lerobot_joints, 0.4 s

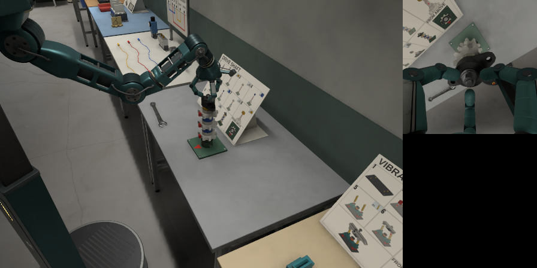R joints 40 49 78 20 -92 155, 538 -341 258, 0 0 -100, -99 15 0, 38, tips 0 -27 136, 23 14 136, -24 14 136. Torso joints 760. Base. Camera -288 -869 839, 65 44 -62, 57 -82 1
{"j1.pos": 40.4, "j2.pos": 49.2, "j3.pos": 78.0, "j4.pos": 20.0, "j5.pos": -91.6, "j6.pos": 155.1, "grip.pos": 25, "thumb_x.pos": 0.0, "thumb_y.pos": -27.0, "thumb_z.pos": 136.2, "index_x.pos": 23.4, "index_y.pos": 13.5, "index_z.pos": 136.2, "middle_x.pos": -23.6, "middle_y.pos": 13.7, "middle_z.pos": 136.2, "t1.pos": 760.0, "forward.pos": 0.0, "left.pos": 0.0, "turn_left.pos": 0.0}

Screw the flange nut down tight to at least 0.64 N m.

{"j1.pos": 40.3, "j2.pos": 49.2, "j3.pos": 77.7, "j4.pos": 19.9, "j5.pos": -91.3, "j6.pos": 155.1, "grip.pos": 25, "thumb_x.pos": 0.0, "thumb_y.pos": -26.5, "thumb_z.pos": 136.4, "index_x.pos": 23.8, "index_y.pos": 13.2, "index_z.pos": 136.1, "middle_x.pos": -22.7, "middle_y.pos": 13.7, "middle_z.pos": 136.3, "t1.pos": 760.0, "forward.pos": 0.0, "left.pos": 0.0, "turn_left.pos": 0.0}
